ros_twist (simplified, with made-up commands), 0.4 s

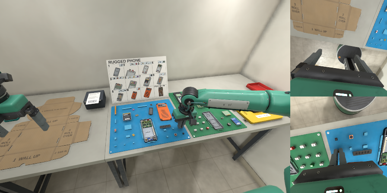R 491 -289 21, 0 1 -100, -1 100 1, 6. L 432 323 236, 0 0 -100, 0 -100 0, 110. Base. Camera 139 -16 550, 77 -15 -62, -19 -98 0

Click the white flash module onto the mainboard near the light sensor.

right_twist: {linear: {x: 0.002, y: 0.002, z: 0.008}, angular: {x: 0.00, y: 0.00, z: 0.00}}
right_gripper: {position: 0.006}
left_twist: {linear: {x: 0.000, y: 0.000, z: 0.000}, angular: {x: 0.00, y: 0.00, z: 0.00}}
left_gripper: {position: 0.110}
cmd_vel: {linear: {x: 0.000, y: 0.000}, angular: {z: 0.000}}
